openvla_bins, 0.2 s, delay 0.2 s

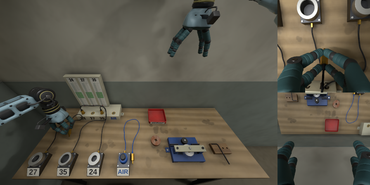R 199 -166 380, 0 76 66, -100 1 -1, 112, tips 19 -66 131, 19 66 131, -19 66 131, -19 -66 131. L -394 202 505, 8 86 50, -99 3 10, 0, tips 18 6 131, 19 -7 131, -19 -10 131, -19 11 131. Base. Camera 581, 0 -75 -66

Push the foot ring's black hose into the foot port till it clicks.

128 128 128 128 128 128 255 128 128 128 128 128 128 128 128 128 128 128 128 140 113 137 156 136 130 1 128 128 128 128 128 128 128 128 128 128 128 128 128 128 128
